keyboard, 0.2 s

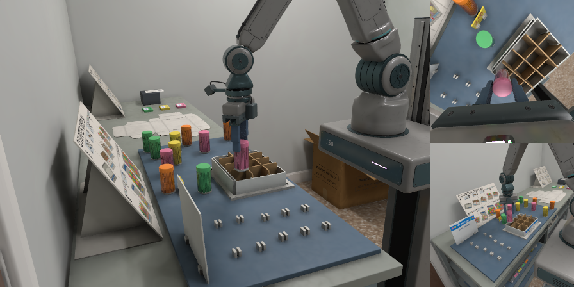R 53 314 902, 0 100 0, 45 0 89, 40. Camera 467, -2 32 95, 100 5 0

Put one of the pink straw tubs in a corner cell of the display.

> f6 w1 x2
